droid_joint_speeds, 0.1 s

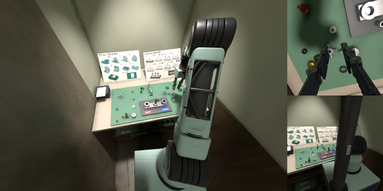R joints 14 38 -8 88 7 55 -31, 548 -184 161, 0 1 -100, -12 99 1, 31. Torso joints 398. Base. Camera -2 129 712, 66 -5 -75, -8 -100 0

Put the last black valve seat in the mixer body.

[0.33, 0.49, 0.02, -0.64, 0.03, 0.15, -0.27, 0.78, -0.001, 0.000, 0.000, 0.00]
